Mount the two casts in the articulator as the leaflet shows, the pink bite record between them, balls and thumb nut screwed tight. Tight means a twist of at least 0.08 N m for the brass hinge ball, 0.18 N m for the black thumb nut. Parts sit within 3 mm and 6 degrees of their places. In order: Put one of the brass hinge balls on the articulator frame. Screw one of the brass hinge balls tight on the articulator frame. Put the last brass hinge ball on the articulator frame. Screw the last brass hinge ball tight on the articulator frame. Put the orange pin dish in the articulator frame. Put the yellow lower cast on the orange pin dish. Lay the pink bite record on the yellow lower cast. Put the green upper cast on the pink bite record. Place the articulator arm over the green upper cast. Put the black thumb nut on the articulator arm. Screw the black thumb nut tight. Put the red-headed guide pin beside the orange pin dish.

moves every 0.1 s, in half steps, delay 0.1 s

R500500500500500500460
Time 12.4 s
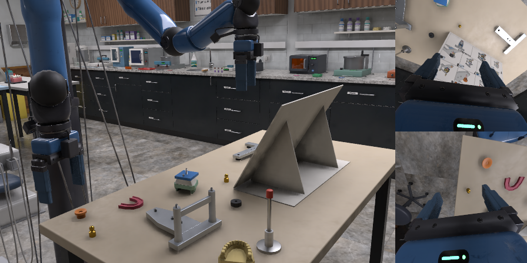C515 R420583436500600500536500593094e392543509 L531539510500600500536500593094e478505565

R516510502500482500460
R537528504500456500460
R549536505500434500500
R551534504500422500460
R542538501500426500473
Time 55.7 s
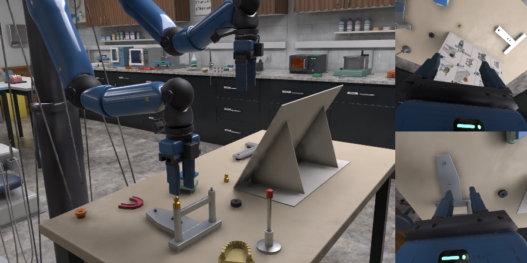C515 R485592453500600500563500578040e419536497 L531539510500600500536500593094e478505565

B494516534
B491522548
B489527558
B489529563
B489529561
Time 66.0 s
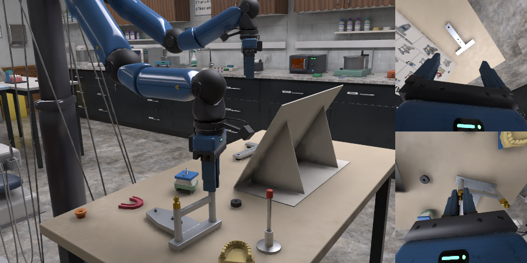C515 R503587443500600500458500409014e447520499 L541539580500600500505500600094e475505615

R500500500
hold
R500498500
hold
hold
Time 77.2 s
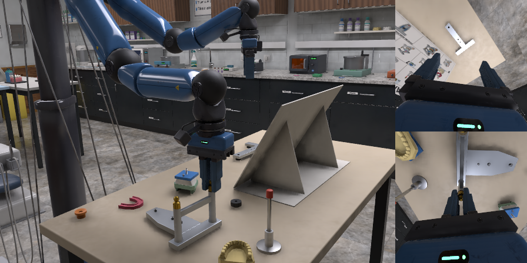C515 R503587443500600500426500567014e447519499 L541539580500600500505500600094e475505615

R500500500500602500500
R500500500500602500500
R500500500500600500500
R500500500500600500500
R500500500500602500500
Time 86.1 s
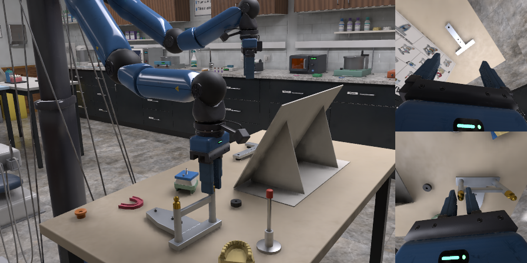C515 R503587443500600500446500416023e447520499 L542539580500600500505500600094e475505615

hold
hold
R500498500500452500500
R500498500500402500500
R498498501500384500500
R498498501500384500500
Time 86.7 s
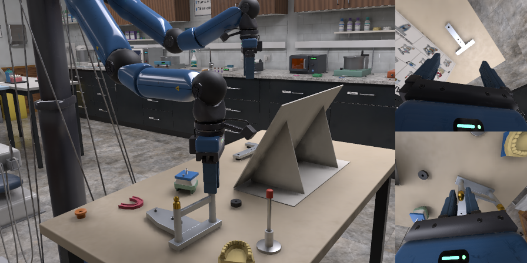C515 R503587443500600500491500400023e447520499 L542539580500600500505500600094e475505615

R500500500500384500500
R500500500500384500500
R500498500500382500500
R500498500500382500500
R498500501501384502500
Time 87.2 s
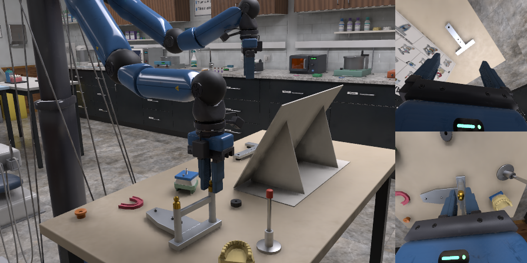C515 R503587443500600500585500448023e447520499 L542539580500600500505500600094e475505615

R498500501501384502500
R500498500500384500500
R500498500500384500500
R500500500500384500500
R500500500500384500500
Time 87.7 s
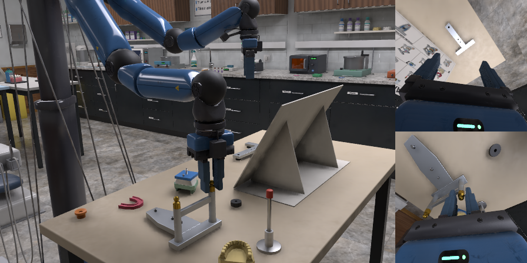C515 R503587443500600500585500553023e447520499 L542539580500600500505500600094e475505615

R500498500500384500500
R498498501500384500500
R498500501500382500500
R500500500500382500500
R500500500500384500500
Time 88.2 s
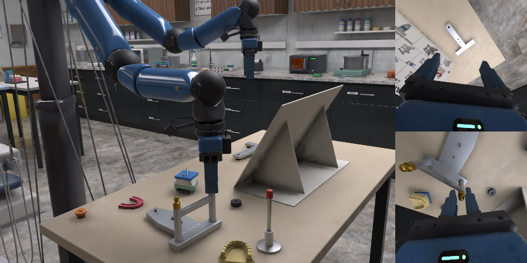C515 R503587443500600500490500599023e447520499 L542539580500600500505500600094e475505615

R500498500500384500500
R500498500500384500500
R500498500500392500477
R499500502500428500500
R499500502498468501500
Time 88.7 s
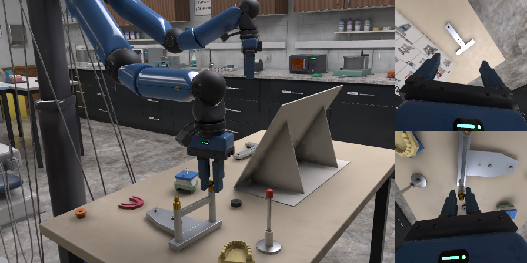C515 R503587443500600501409500542023e447519499 L542539580500600500505500600094e475505615

hold
hold
hold
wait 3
R500500500500542500500
R500500500500586500500
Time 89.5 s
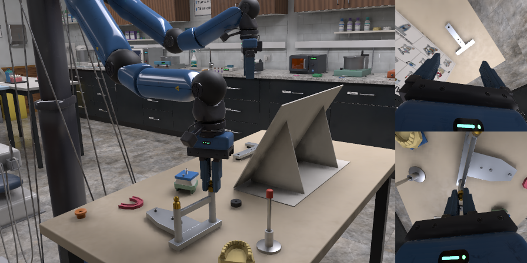C515 R503587443500600500408500539014e447520499 L542539580500600500505500600094e475505615

R500500500500600500500
R500500500500602500500
R500500500500602500500
R500500500500602500500
R500500500500602500500
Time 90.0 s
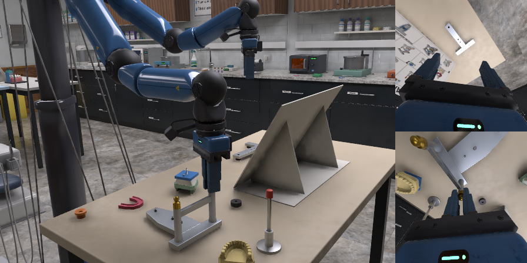C515 R503587443500600500469500595014e447520499 L542539580500600500505500600094e475505615

R500500500500602500500
R498500501499602498500
R498500501499602498500
R498500501500600500500
R500500500500602500500
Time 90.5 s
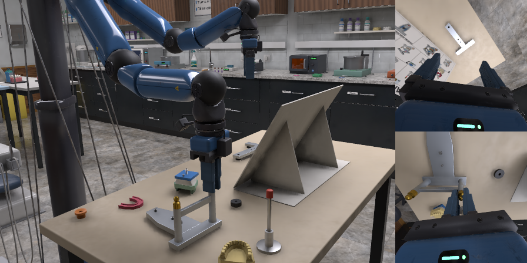C515 R503587443500600500561500579014e447520499 L542539580500600500505500600094e475505615

R500500500500602500500
R500500500500602500500
R500500500500602500500
R500500500500602500500
R500500500500602500500
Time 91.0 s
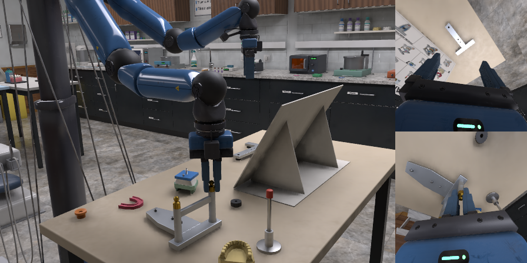C515 R503587443500600500600500494014e447520499 L542539580500600500505500600094e475505615

R500500500500602500500
R500500500500602500500
R500500500500600500500
R500500500500594500500
R500500500500586500500
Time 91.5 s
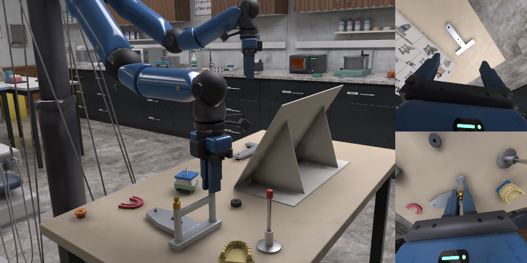C515 R503587443500600500552500415014e447519499 L542539580500600500505500600094e475505615

R500500500498580501500
R500500500498576501500
R500500500499570498500
R500500500499564498500
R498500501500556500500
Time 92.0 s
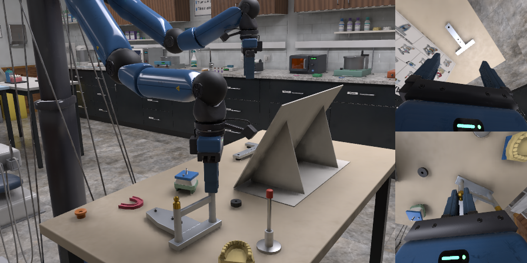C515 R503587443500600500480500402014e447520499 L542539580500600500505500600094e475505615

R498500501500546500500
R500500500500530500500
R500500500500516500500
hold
hold
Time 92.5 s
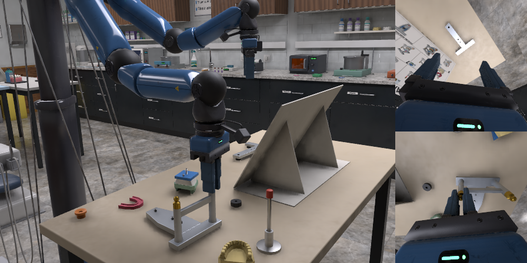C515 R503587443500600500447500415014e447520499 L542539580500600500505500600094e475505615

R500500500500502500514
R500500500500502500509
R500500500500500500500
hold
hold
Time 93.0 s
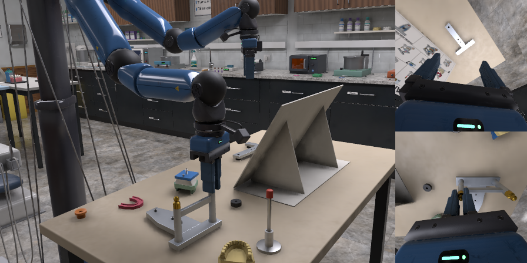C515 R503587443500600500446500416014e447520499 L542539580500600500505500600094e475505615

hold
R500494500
R498468501
R492444502500500500529
R464456504500502500500
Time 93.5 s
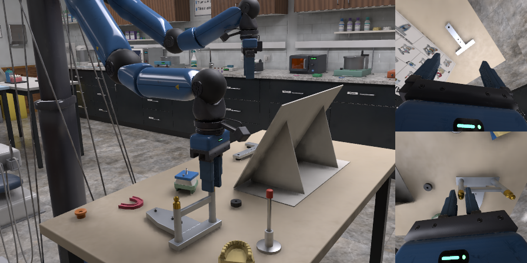C515 R503585443500600500446500416023e447520499 L542539580500600500505500600094e475505615

R429484507501506502500
R397502512501510502500
R376510516500512500500
R368518518502514499500
R369522522502516501500
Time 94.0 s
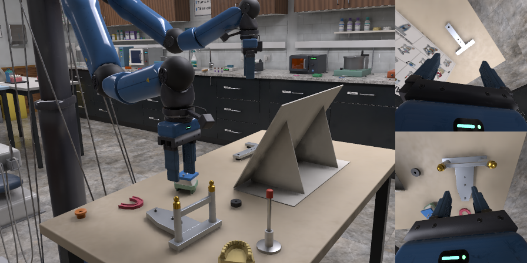C515 R482580445500600499441500419052e432531507 L542539580500600500505500600094e475505615

R372526525501520502500
R373530529501524502500
R379538534501532502500
R382544539501538502500
R382548539500540500500
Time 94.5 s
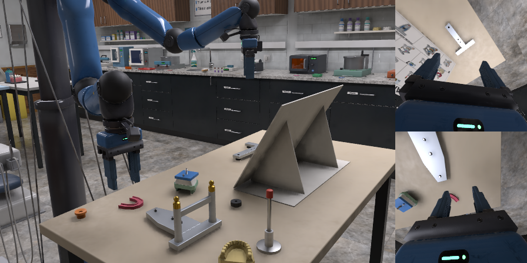C515 R448587452500600500425500434052e413541523 L542539580500600500505500600094e475505615

R387548533500538500500
R405544524501528502500
R429536513501518502500
R460522505
hold
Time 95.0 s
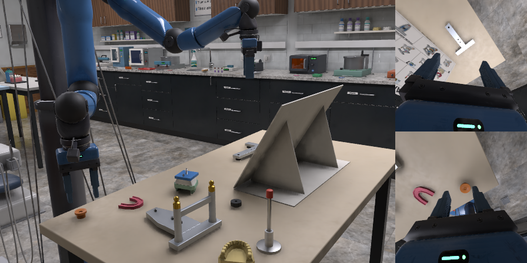C515 R421599460501600500409501459052e404543538 L541539580500600500505500600094e475505615

hold
hold
R500518500
R500536500
R500534500498500501500
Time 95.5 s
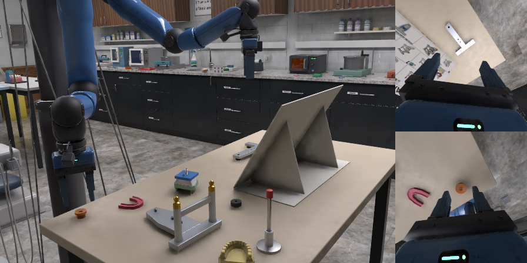C515 R419602460500600500409500460052e404543539 L542539580500600500505500600094e475505615

R502522499
R500518500
R500516500500500500460
R500510500500500500460
R500504500500500500460
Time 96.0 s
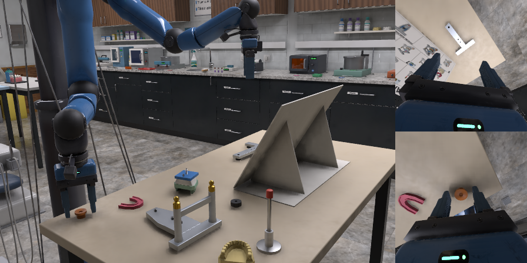C515 R419609460500600500409500460052e404543539 L542539580500600500505500600094e475505615

hold
R500500500500500500460
R500500500500500500471
hold
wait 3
R500488500
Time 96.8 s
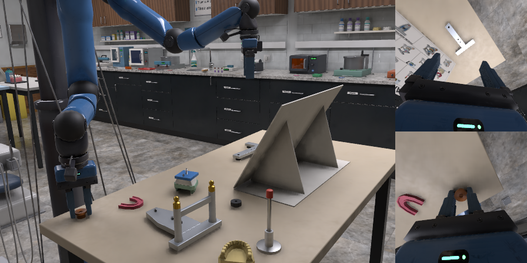C515 R419609460500600500409500460029e404543538 L542539580500600500505500600094e475505615

R504476501
R522468498500494500500
R547464497500488500500
R576462496500476500500
R596462496500462500500
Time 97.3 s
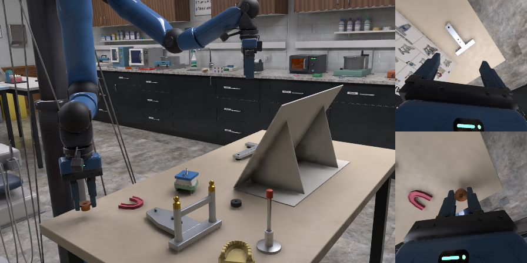C515 R425603460500600500410500456029e405543537 L541539580500600500505500600094e475505615

R609468497502446499500
R613478496502436499500
R612494494499434498500
R608510493499438498500
R585524493501456498500
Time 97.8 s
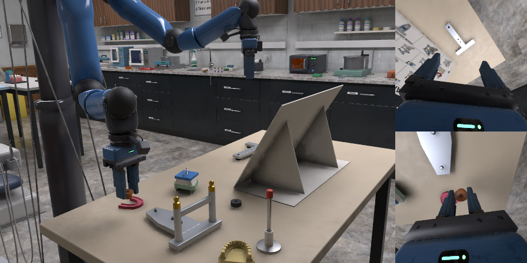C515 R457597458499600499448499414029e415541525 L542539580500600500505500600094e475505615

R558530492501474498500
R529520494
hold
hold
hold
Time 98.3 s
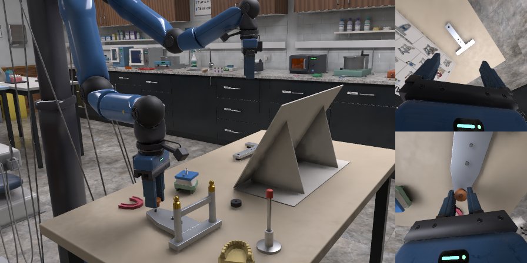C515 R468602457500600500464500407029e420539521 L542539580500600500505500600094e475505615

R498506501
R500512500
R500512500
R500512500
R500514500
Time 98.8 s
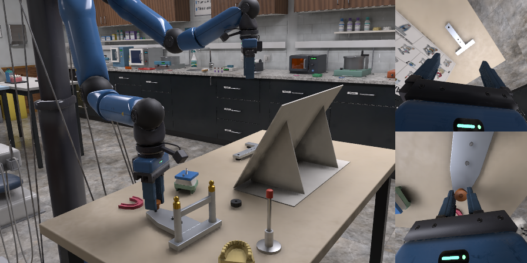C515 R467603457500600500463500407029e420539521 L542539580500600500505500600094e475505615

R500512500
R499506502
R499504502
hold
R500504500501500502500
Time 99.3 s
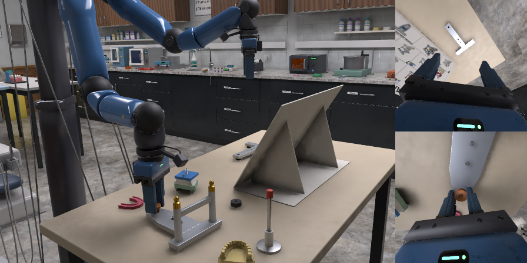C515 R467605457500600500463500407029e420539521 L541539580500600500505500600094e475505615

hold
hold
R498504501500500500515
R498504501500500500511
hold
hold
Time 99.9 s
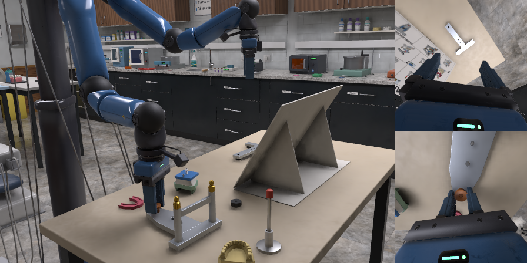C515 R467605457500600499464499407029e420539521 L541539580500600500505500600094e475505615

hold
hold
R500496500
R500478500
R500456500500498500540
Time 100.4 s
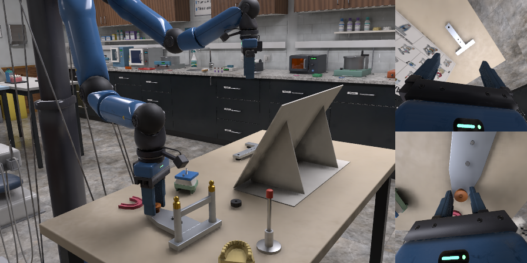C515 R467606457500600500464500407040e420539521 L542539580500600500505500600094e475505615

R505438496500494500540
R510422493500492500540
R517406487500486500534
R520400484500482500500
R521410486502482501500
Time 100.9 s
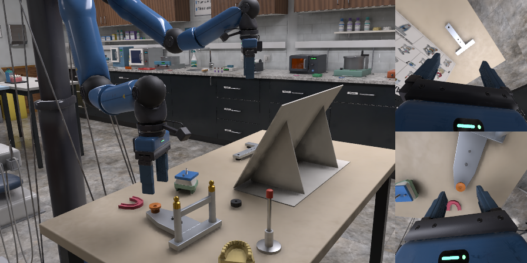C515 R470587455500600499470499405077e422538519 L542539580500600500505500600094e475505615

R516430489502486501500
R509460495
R502486499500498500500
hold
hold
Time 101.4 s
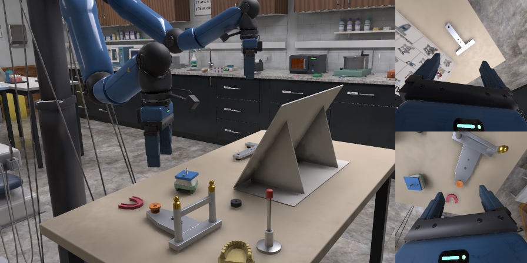C515 R473572453500600500480500402082e426536514 L542539580500600500505500600094e475505615

R500500500
B503497500
B509491500
B515484500
B520479500
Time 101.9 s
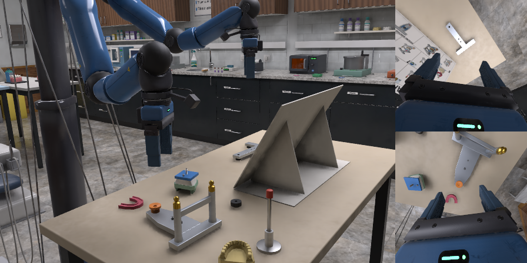C515 R474571452500600499480499402082e428536512 L542538579500600500505500600094e476505614

B525474500
B529470499
B530468499
B530467500
B530468500
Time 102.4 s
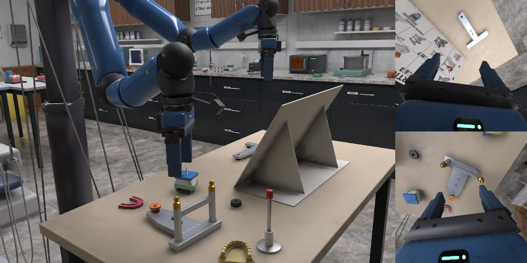C515 R488572436500600500480500402082e441536496 L557539562500600500505500600094e489505598

B528471499
B525474499
B520478500
B515484500
B510491500
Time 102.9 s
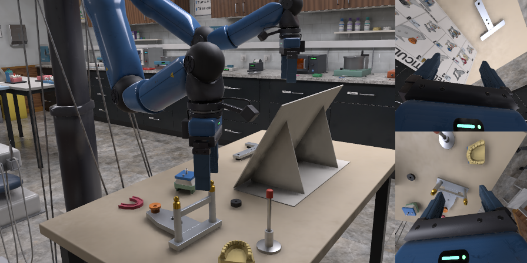C515 R502572419499600500480500402082e454536480 L570539546500600500505500600094e503505582

hold
hold
hold
hold
hold
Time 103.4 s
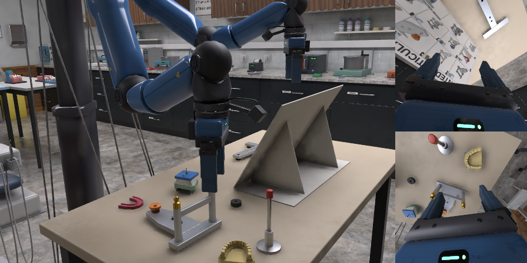C515 R503571417500600500480500402082e457536478 L572539544500600500505500600094e505505579

hold
hold
hold
hold
R500500500
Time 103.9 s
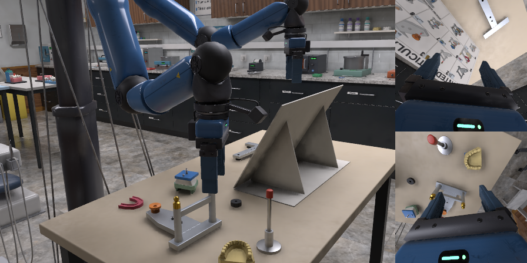C515 R504572417500600500480500402082e457536478 L573539543500600500506500600094e505505579

R511516480
R524536460
R534556445
R540568443
R533568455
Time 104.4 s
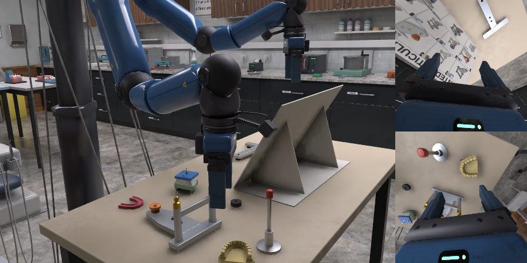C515 R508579410499600500480500402082e460532472 L572539544500600500505500600094e505505580

R520558476
R508532492
R501508498
hold
hold
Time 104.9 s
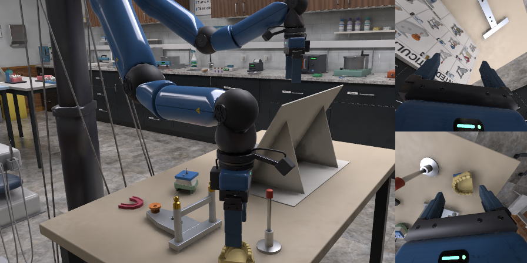C515 R513592403500600500480500402082e465528466 L572539544500600500505500600094e505505579

hold
hold
hold
R499500498
hold
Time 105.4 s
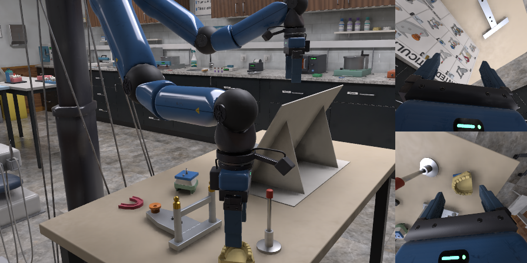C515 R513592403500600500480500402082e465528467 L572539544500600500505500600094e505505579

hold
hold
R502520499
R503540497
R501552498
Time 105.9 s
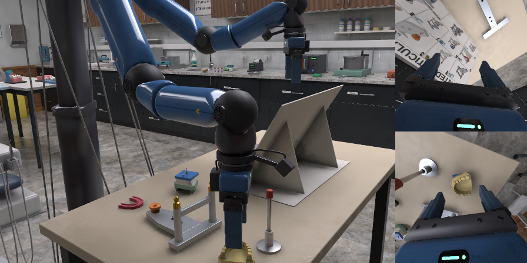C515 R513593403500600500480500402082e465528466 L572539544500600500505500600094e505505579

R500554500
R500540500
R500522500499500498460
R500510500499500498460
R498504501500500500460
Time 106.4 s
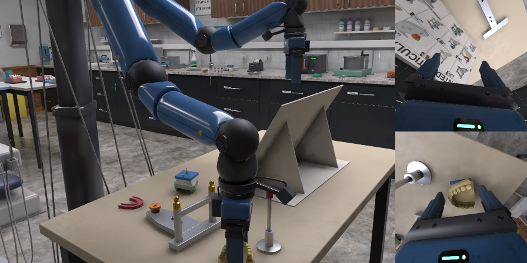C515 R514605402500600500480500402082e467526464 L572539544500600500505500600094e505505579

R500500500
hold
R500500500500500500460
R500498500500500500490
R500498500500500500490
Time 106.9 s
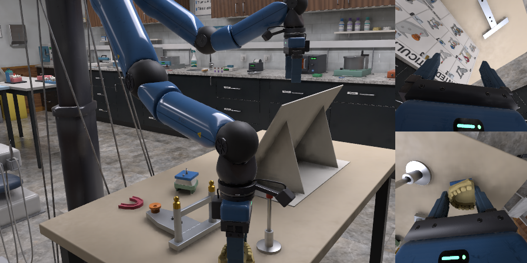C515 R514606402500600500480500402058e467525463 L572539544500600500505500600094e505505579

R500498500500500500490
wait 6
R499498502
R499496502
hold
hold
hold
R500486500
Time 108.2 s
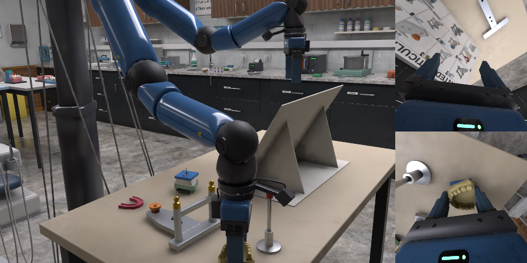C515 R514606402500600500480500402058e467526464 L572539544500600500505500600094e505505579

R499470502500498500500
R498444509500488500500
R498416515500472500500
R493394521500448500500
R489386520501432502500
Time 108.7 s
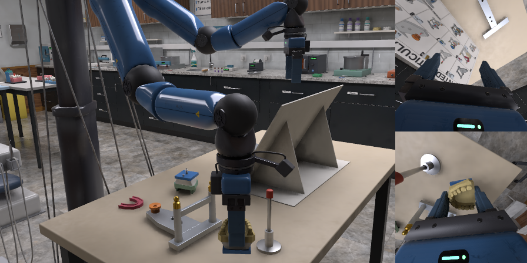C515 R513591404500600499495499400058e465529467 L572539544500600500505500600094e505505579

R489396511502436501500
R490416503502452501500
R496452499500474500500
R499482498500490500500
R500496500
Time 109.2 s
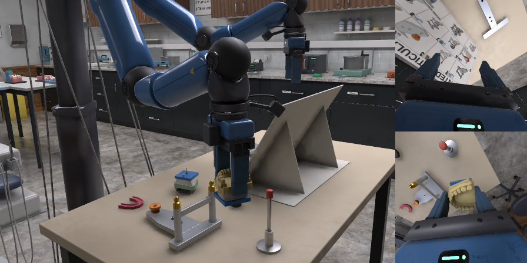C515 R511570407500600500538499407058e463530469 L572539544500600500505500600094e505505579

hold
hold
B499507497
B497518491
B494531484
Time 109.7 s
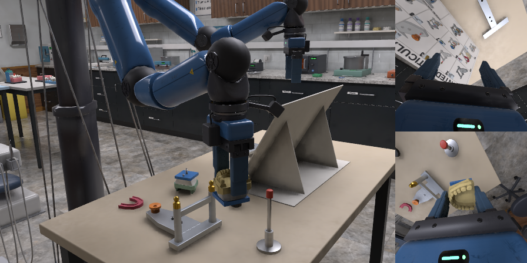C515 R510571407500600500537500407058e463529469 L572539544500600501506499600094e505505580

B492541480
B491549476
B491553474
B491553474
B491549476
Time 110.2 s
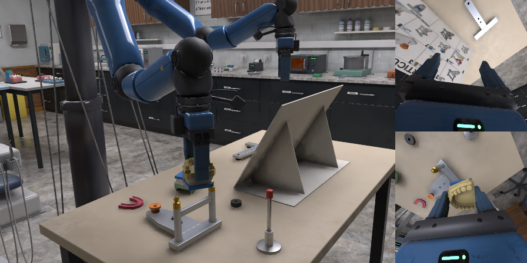C515 R493570426500600500529500404058e453529489 L567539557500600500515500599094e504505596

B493542478
B495532483
B496520489
B498508496
hold
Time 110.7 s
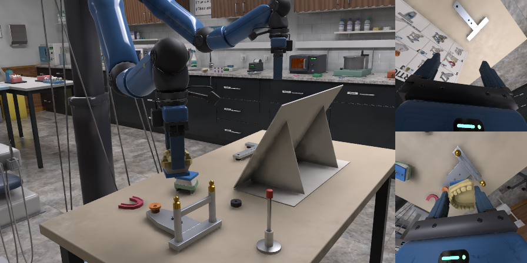C515 R483569440500600499523499403058e446529507 L565539566500600500521500598094e504505611

hold
hold
hold
hold
hold
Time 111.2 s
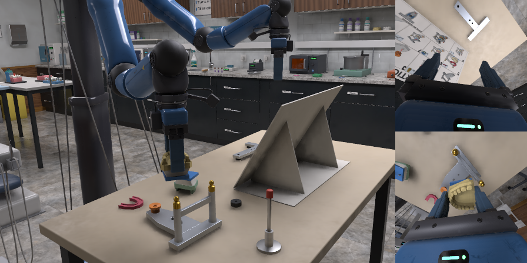C515 R483570438500600500523500403058e446529507 L565539564500600500521500598094e504505611

hold
hold
hold
R490526518500476500500
R483556539500450500500
